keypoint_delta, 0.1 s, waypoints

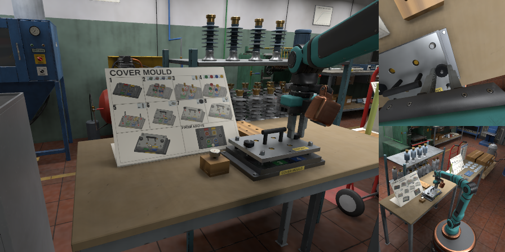R 336 239 697, 0 100 0, 96 0 29, 27. Base. Camera 315, 0 30 95, 100 -1 0

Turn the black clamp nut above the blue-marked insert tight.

R500499502493500486506500512 B500500500
